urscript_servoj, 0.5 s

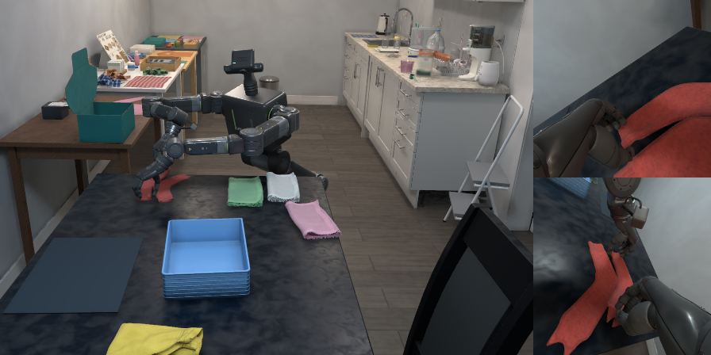R joints 103 36 -85 113 55 -79 68, 550 -71 820, 3 1 -100, 98 20 3, 0, tips 15 45 121, 22 56 125, 4 55 123, -13 52 121, -27 54 110. L joints 101 15 -88 53 85 -49 3, 740 41 784, 5 -3 -100, -81 58 -6, 39, tips 14 -19 124, 21 -74 125, 4 -74 125, -13 -74 122, -27 -76 110. Torso joints 133. Base. Camera 1905 1647 1632, -71 -60 -37, -65 76 2
servoj([1.7955, 0.6221, -1.4873, 1.9778, 0.9562, -1.3726, 1.1952]) # right
rq_move(255) # right
set_thumb([0.015, 0.045, 0.121]) # right
set_index([0.022, 0.056, 0.125]) # right
set_middle([0.004, 0.055, 0.123]) # right
set_ring([-0.013, 0.052, 0.121]) # right
set_little([-0.027, 0.054, 0.110]) # right
servoj([1.7667, 0.2668, -1.5362, 0.9286, 1.4785, -0.8548, 0.0587]) # left
rq_move(150) # left
set_thumb([0.014, -0.019, 0.124]) # left
set_index([0.021, -0.074, 0.125]) # left
set_middle([0.004, -0.074, 0.125]) # left
set_ring([-0.013, -0.074, 0.122]) # left
set_little([-0.027, -0.076, 0.110]) # left
set_torso([0.133])
set_base([0.000, 0.000, 0.0000])

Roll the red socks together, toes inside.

set_thumb([0.017, 0.057, 0.116]) # right
set_index([0.021, 0.047, 0.121]) # right
set_middle([0.004, 0.053, 0.122]) # right
set_ring([-0.013, 0.053, 0.121]) # right
servoj([1.7597, 0.2647, -1.5362, 0.9250, 1.4756, -0.8486, 0.0571]) # left
set_thumb([0.015, -0.020, 0.124]) # left
set_ring([-0.012, -0.074, 0.122]) # left
